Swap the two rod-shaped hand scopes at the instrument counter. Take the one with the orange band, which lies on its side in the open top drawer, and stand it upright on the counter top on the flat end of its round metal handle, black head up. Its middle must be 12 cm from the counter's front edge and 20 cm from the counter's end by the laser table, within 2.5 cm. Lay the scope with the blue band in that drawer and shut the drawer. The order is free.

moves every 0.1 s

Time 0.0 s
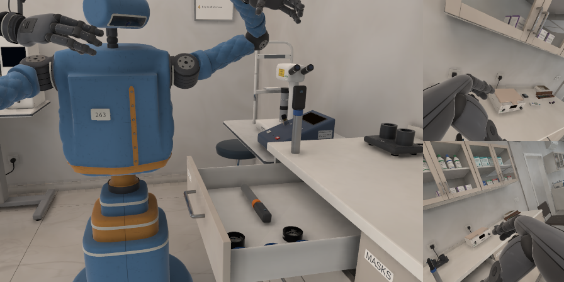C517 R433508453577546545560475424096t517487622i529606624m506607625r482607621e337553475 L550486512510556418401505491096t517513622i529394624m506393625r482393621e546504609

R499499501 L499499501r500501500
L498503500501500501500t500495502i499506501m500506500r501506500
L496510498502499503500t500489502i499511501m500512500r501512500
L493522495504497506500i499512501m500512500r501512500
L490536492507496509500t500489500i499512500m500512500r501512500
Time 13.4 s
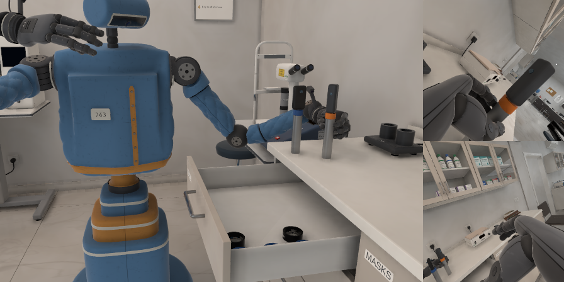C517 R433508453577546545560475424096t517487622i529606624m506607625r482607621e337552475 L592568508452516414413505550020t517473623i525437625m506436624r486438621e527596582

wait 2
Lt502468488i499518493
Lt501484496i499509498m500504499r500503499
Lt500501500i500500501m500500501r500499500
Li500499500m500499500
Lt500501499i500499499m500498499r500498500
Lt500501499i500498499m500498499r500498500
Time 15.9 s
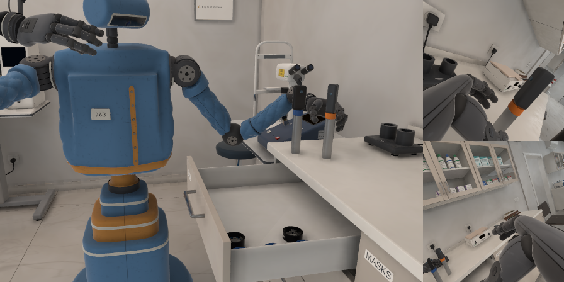C517 R433508453577546545560475424096t517487622i529606623m506607625r482607621e337552475 L592565521477536409403504526052t516487623i527419625m506419624r484418621e523598595

L474487535508499500500
L471488534506504501500
L473491528504505501500
L477494520502505501500
L484496512
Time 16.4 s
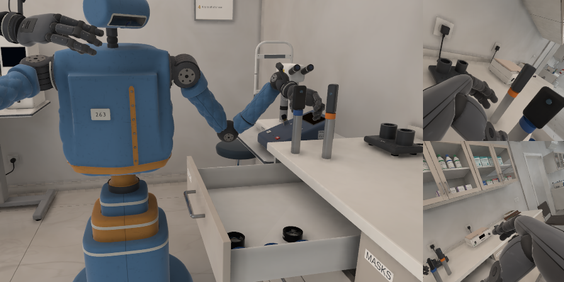C517 R433508453577546545560475424096t517487622i529606623m506607625r482607621e337552475 L578560536475545414404500528052t516487623i527419625m506419624r484418621e518597605

L490498506
hold
L498499501500501500500
hold
hold
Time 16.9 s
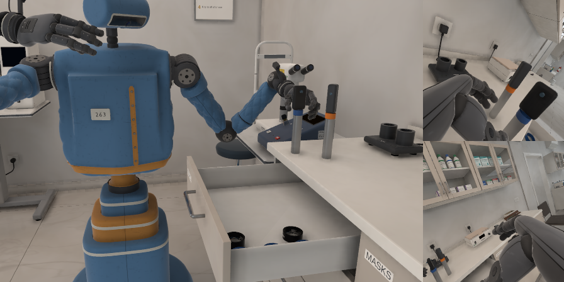C517 R433508453577546545560475424096t517487622i529606623m506607625r482607621e337552475 L576560538473544415405500530052t516487623i527419625m506419624r484418621e517598606

L498499498t500498500r500504500
L497500494t501490500i500505500m500502500
L495502490t500497500i500502500r500502500
L494504486t500493500i500504500m500502500r500501500
L492505482499500500500t500502500i500501500m500502500
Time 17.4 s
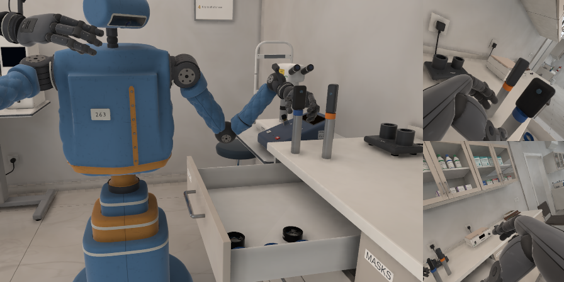C517 R433508453577546545560475424096t517487622i529606624m506607625r482607621e337552475 L574562533473545415405500530044t517482623i526422625m506421624r485421621e516599605

L492505480
L492504481
L493503484t500502500
L494503487
L495502490
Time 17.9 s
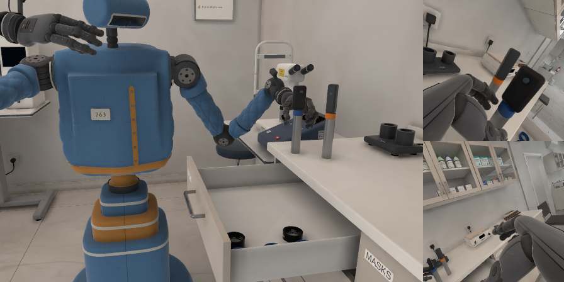C517 R433508453577546545560475424096t517487622i529606624m506607625r482607621e337552475 L571565523473544414405500530045t517484623i526422625m506422624r485422621e515601601

L496501493
L498500497
L499499499
hold
hold
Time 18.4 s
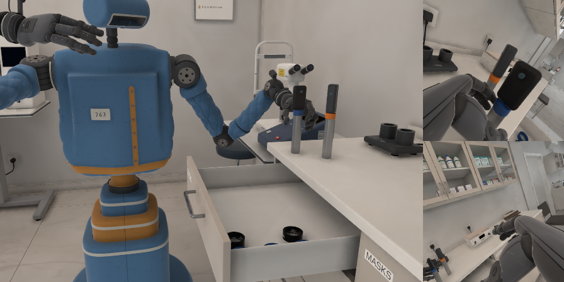C517 R433508453577546545560475424096t517487622i529606624m506607625r482607621e337552475 L570566521473544414405500530045t517484623i526422625m506422624r485422621e514601600

Lt500498500i500503500m500502500r500503500
Lt500495500i500505500m500505500r500505500
Li500505500r500505500
Lt500496500i499505500m500505500r500506500
Lt500497500i499505500m500505500r500506500
Lt500497500i499505500m500505500r500506500
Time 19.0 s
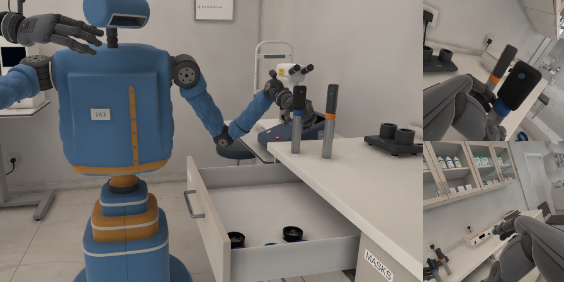C517 R433508453577546545560475424096t517487622i529606624m506607625r482607621e337552475 L570566521473544414405500530033t517479623i526430625m506429624r485430621e514601600

Lt500497500i499506500m500505500r501506500
Lt500496500i499506500m500505500r501506500
Lt500496500i499506500m500505500r501506500
Lt500501500i500501499m500505500r501506500
Lt500494499i500505499m500501500
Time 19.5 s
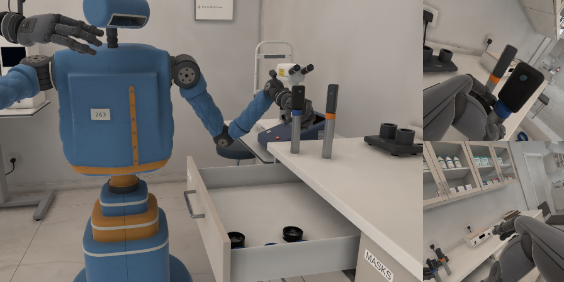C517 R433508453577546545560475424096t517487622i529606623m506607625r482607621e337552475 L570566521473544414405500530024t517477624i525436625m506435625r486439621e514601600

Lt502480494i499511496m500503498
Lt503467489i499518494m500507497
Lt504466487i498520492m500509496r500502499
Lt504467487i498521492m500511496r501507497
hold
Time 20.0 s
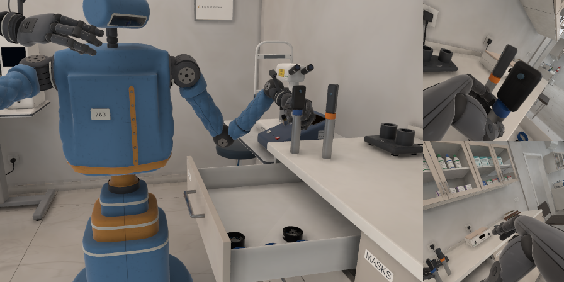C517 R433508453577546545560475424096t517487622i529606623m506607625r482607621e337552475 L570566521473544414405500530021t516473623i525436625m506435624r486440622e514601600

hold
hold
L496497499500502499500
L492494497500503496500
L487490494499506492500
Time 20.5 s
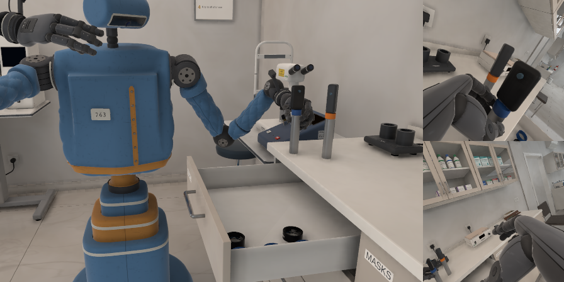C517 R433508453577546545560475424096t517487622i529606624m506607625r482607621e337552475 L569565520472545415405502532021t516473623i525436625m506436625r486441621e515601600

L483488491499509489500
L481487489500511487500
L480488488500512485500
L480490488499512485500
L480491487499511485500
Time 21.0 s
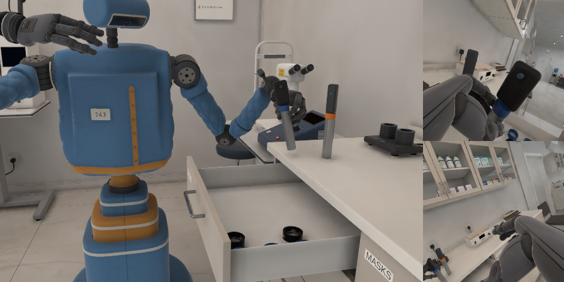C517 R433508453577546545560475424096t517487622i529606624m506607625r482607621e337552475 L559561513467552421417525551021t516473623i525437625m506436625r486441621e517600600

L479493487500510484500e504500493
L479495486500510484500e503500493
L480499485500511484500
L480502485500510484500
L480506485501509484500
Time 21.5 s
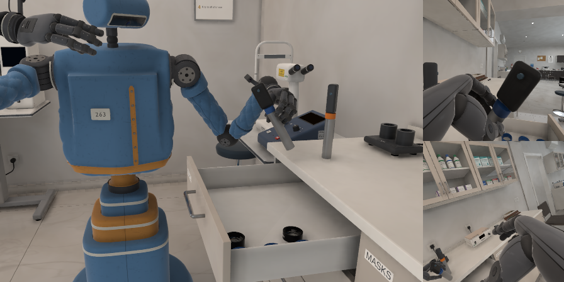C517 R433508453577546545560475424096t517487622i529606624m506607625r482607621e337552475 L549560505470563428440547565021t516473623i525437625m506436624r486441621e518600597

L481509485501509483500
L483513485501509483500
L485515486502509484500
L486517487503508484500
L486519487503507483500
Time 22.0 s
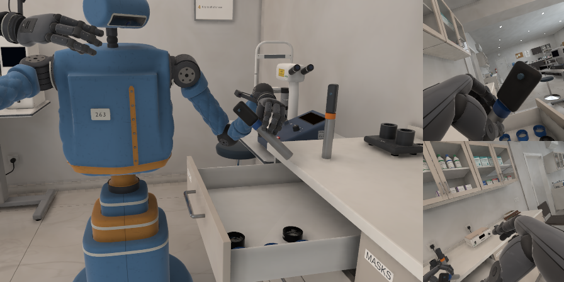C517 R433508453577546545560475424096t517487622i529606623m506607625r482607621e337552475 L540569496481574435469558575021t516474623i525437625m506436624r486441621e519599598

L486520487503507483500
L486521488504507483500
L487523490506507483500
L488524491506506483500
L489525492507506483500
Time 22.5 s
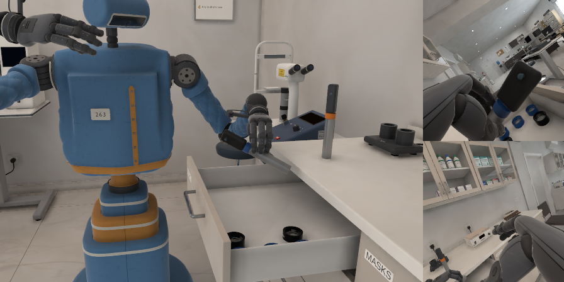C517 R433508453577546545560475424096t517487622i529606624m506607625r482607621e337552475 L534583489499583444499556583021t516474623i525437625m506436624r486441621e520598599

L490526493508506484500
L491527494509506485500e505499495
L492528495509505485500
L494529496510505485500
L495529497511506485500t505467487
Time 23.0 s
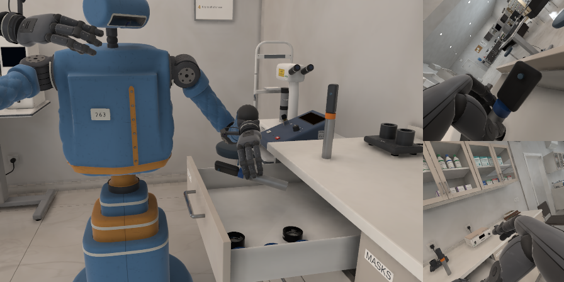C517 R433508453577546545560475424096t517487622i529606624m506607625r482607621e337552475 L531600486519589459522537590021t517474623i525437625m506436624r486441621e523597597

L495529498511506486500
L495529498511506487500
L496527498511506488500
L498525499510505490500
L498518500506503494500
